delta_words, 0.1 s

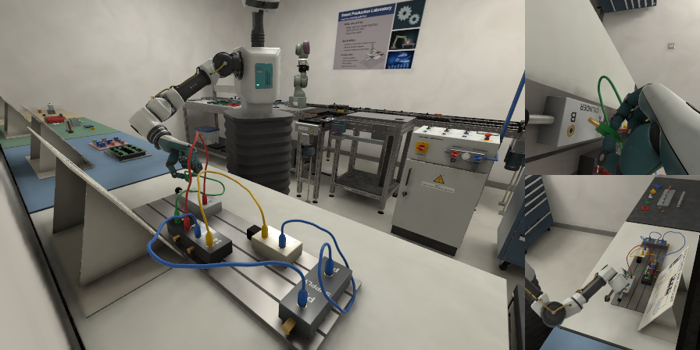R -224 286 663, 20 73 -65, 96 -3 26, 2, tips 20 34 106, 19 57 108, 7 45 63, -10 43 55, -22 42 50. Base. Camera 385, 0 38 92, 100 0 0

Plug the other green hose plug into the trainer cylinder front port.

R left 6 up 1 near 1 tipnear 1 ccw 3 tipleft 2 close 2t501512493i502490494m500500500r500500500l501499500 B500500500
